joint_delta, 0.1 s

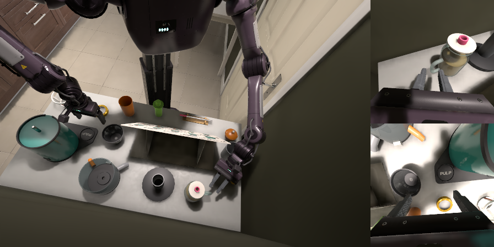R joints 19 107 -89 134 -22 -25 -48, 132 -381 900, 0 -1 -100, -54 -84 1, 100. L joints 34 22 -51 55 -35 3 -157, 599 39 838, 40 -68 -61, -86 -51 0, 28. Torso joints 859. Base. Camera 610 -202 1606, -40 27 -88, 37 92 11

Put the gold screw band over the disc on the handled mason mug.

R442495400495680485433500 L500499495498504501502500 B500500500
